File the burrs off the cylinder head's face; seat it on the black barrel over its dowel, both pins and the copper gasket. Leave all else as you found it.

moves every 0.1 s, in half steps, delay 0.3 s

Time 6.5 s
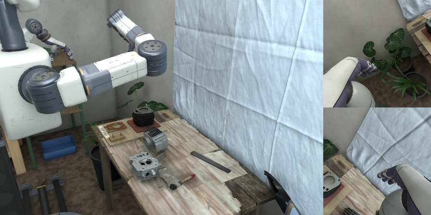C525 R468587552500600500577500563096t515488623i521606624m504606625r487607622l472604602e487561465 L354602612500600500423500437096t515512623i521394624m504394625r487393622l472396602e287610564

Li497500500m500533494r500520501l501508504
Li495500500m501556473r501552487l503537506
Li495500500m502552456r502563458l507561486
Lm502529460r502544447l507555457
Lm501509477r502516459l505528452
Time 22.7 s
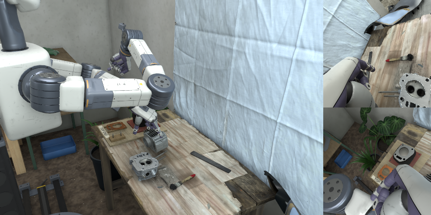C525 R432594547413550504538560570000t521544580i517548624m506544574r490540566l478539560e492588457 L480649489504600509404501529072t515512623i515395624m506457575r490460567l479461559e406604560

R516416466492510610500e480590447
R546416468488512611500e476588440
R576422467487514612500e470586437
R605436467484514616500e464584431
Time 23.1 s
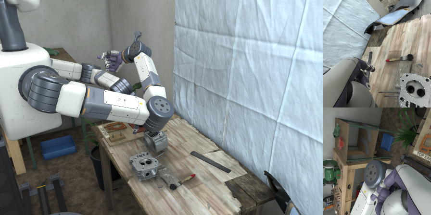C525 R425578541402482509493573568000t521544580i517548624m506544574r490540566l478539560e490605449 L480649489504600509404501529072t515512623i515395624m506457575r490460567l479461559e406604560

R631456464481514618500e457580426
R651482462476512618500e452574421
R660510459475512616500e448566419
R666540456474510617500e446560418
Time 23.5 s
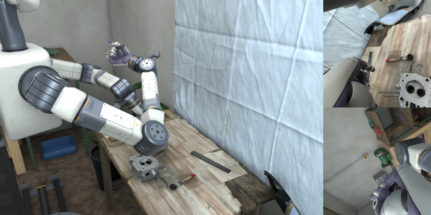C525 R443560535444420523447555564000t521544580i517548625m506544574r490540566l478539560e485621436 L480648489504600509404501529072t515512623i515395624m506457575r490460567l479461559e406604560

R664570453473508616500e442554416
R652598448472506614500e439544415
R633620443472504611500e436536414
R610638439473502609500e436526414
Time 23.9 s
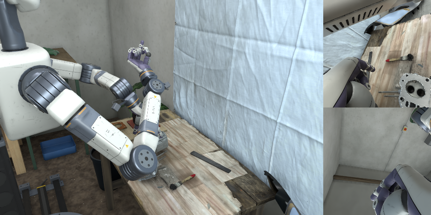C525 R479563528519411541423513563000t521544580i517548625m506544574r490540566l478539560e476634420 L480649489504600509404501529072t515512623i515395624m506457575r490460567l479461559e406604560

R583646436474500606500e438518417
R559652433475498603500
R536648432477496599500
R518634433481496593500
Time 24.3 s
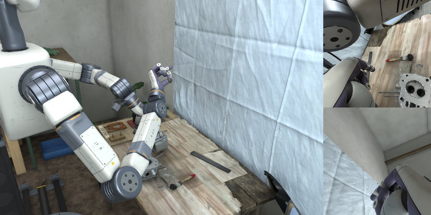C525 R506589517572457554432469566000t521544580i517548625m506544574r490540566l478539560e464641402 L480648489504600509404501529072t515512623i515395624m506457575r490460567l479461559e406604560

R505614435486496586500e451496445
R496596438491496578500e451500456
R490576444495496574500e456502465
R485560449497496568500e461500471
